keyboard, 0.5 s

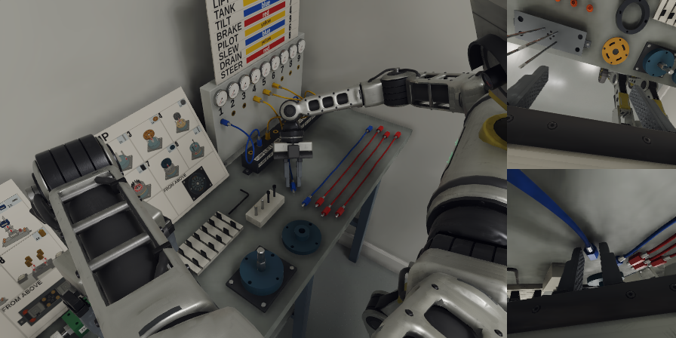R 89 718 734, 1 83 -56, 100 0 1, 22. L -167 418 233, 0 100 0, 57 0 82, 110. Base. Camera 735, -3 67 74, 100 4 0

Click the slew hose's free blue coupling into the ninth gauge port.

R> x22
